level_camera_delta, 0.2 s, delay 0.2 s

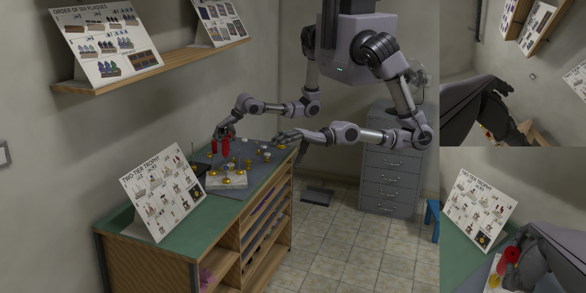R -7 729 1806, -1 96 -27, -98 4 18, 16, tips 16 24 108, 23 66 110, 5 45 62, -12 43 55, -28 40 51. L 192 548 1236, -71 65 -26, 68 73 -1, 96, tips 15 12 123, 26 -105 124, 5 -106 125, -16 -106 122, -40 -102 103. Base. Camera 975, -2 38 92, 100 4 0

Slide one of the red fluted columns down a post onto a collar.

R500511501502500500485t502511496i499488494m500500500r500500500l500500500 L500500500 B500500500
